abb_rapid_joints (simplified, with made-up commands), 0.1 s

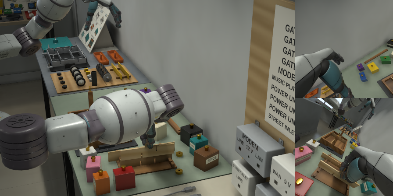R joints 122 58 -92 77 131 -74 -74, 783 -343 962, 1 10 -99, 5 99 10, 0, tips 21 48 153, 33 69 154, 9 68 155. L joints 109 41 -35 99 56 -110 34, 784 275 1232, 0 0 -100, -100 0 0, 119, tips 22 14 152, 34 -129 154, 9 -130 154. Torso joints 377. Base. Camera 363 -1605 1708, 29 87 -40, 95 -32 -2
T_ROB_R: MoveAbsJ [122.1,57.6,-92.0,77.3,131.4,-73.8,-74.1], v10, fine, tool0;
T_ROB_R: g_MoveTo 0.0;
T_ROB_R: Set_thumb [21.0,48.5,153.2];
T_ROB_R: Set_index [33.4,68.7,154.3];
T_ROB_R: Set_middle [8.7,68.3,154.5];
T_ROB_L: MoveAbsJ [109.5,41.0,-35.2,99.1,56.4,-109.8,34.5], v10, fine, tool0;
T_ROB_L: g_MoveTo 119.0;
T_ROB_L: Set_thumb [21.5,13.7,151.9];
T_ROB_L: Set_index [33.5,-129.3,153.7];
T_ROB_L: Set_middle [8.9,-130.1,154.5];
Set_torso [377.2];
Set_base [0.0,0.0,0.0];

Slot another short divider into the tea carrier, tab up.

T_ROB_R: MoveAbsJ [124.9,57.5,-92.0,80.2,131.5,-74.4,-70.3], v200, fine, tool0;
T_ROB_R: Set_thumb [22.0,58.9,149.5];
T_ROB_R: Set_index [32.7,64.5,152.9];
T_ROB_R: Set_middle [8.2,63.4,152.4];
T_ROB_L: MoveAbsJ [109.7,41.1,-35.1,99.0,56.4,-109.9,34.4], v10, fine, tool0;
T_ROB_L: Set_thumb [21.5,13.6,151.9];
T_ROB_L: Set_index [33.0,-129.5,153.6];
Set_torso [375.5];
Set_base [0.1,-0.1,0.0];
